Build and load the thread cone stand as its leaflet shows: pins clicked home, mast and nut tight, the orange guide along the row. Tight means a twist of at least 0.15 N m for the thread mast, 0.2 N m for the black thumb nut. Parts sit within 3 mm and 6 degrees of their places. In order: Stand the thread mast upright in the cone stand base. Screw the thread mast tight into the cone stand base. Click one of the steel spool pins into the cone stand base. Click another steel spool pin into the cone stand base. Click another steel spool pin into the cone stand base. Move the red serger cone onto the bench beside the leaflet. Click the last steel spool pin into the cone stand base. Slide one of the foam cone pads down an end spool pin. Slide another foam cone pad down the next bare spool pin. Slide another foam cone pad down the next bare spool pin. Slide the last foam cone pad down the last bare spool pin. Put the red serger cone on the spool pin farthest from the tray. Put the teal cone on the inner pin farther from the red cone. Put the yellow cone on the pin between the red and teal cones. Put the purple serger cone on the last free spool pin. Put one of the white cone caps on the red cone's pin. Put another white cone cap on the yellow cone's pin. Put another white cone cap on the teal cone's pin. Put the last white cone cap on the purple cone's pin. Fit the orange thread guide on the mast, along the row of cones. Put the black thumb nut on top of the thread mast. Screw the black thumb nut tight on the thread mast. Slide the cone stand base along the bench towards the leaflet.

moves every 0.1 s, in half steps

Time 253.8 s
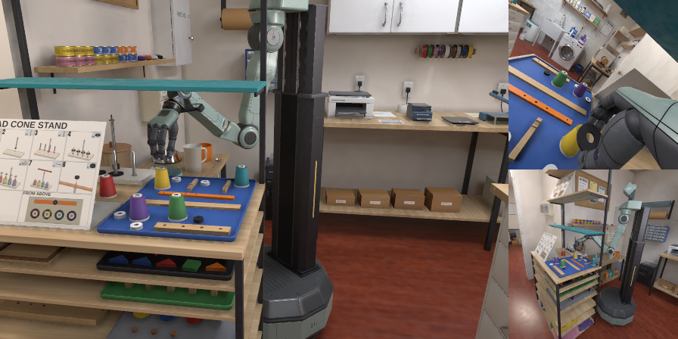C518 R418587574494597477471476407049t519521649i531589650m508589650r486550572e486588650

R411482535520506494500
R408480528522506494500
R411480521522506494500
R419482517520508496500
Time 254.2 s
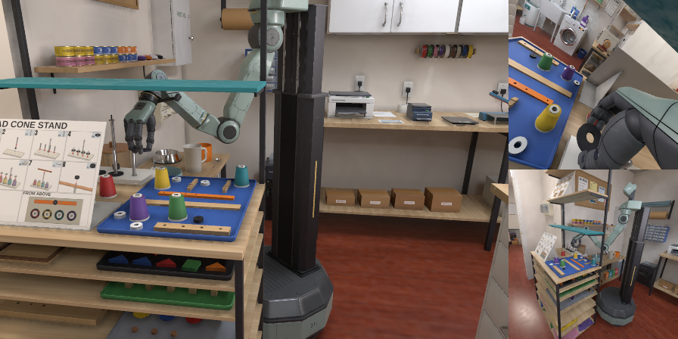C518 R398583581499600492467492406049t519521649i531589650m508589650r486550572e466580644

R443496509514506499500
R468508505508502499500
R488508503
hold
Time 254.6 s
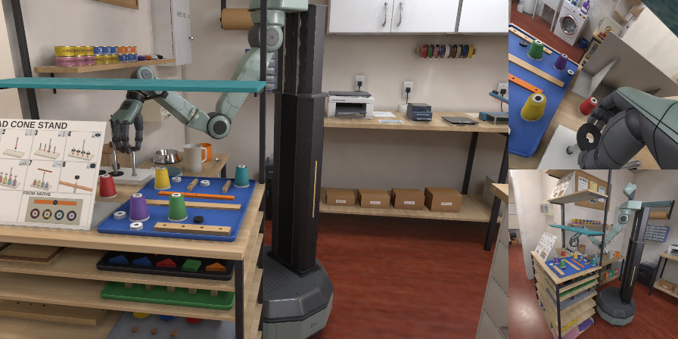C518 R389583583500600499464500407049t519521649i531589650m508589650r486550572e459576642

hold
hold
R500514500
R500528500
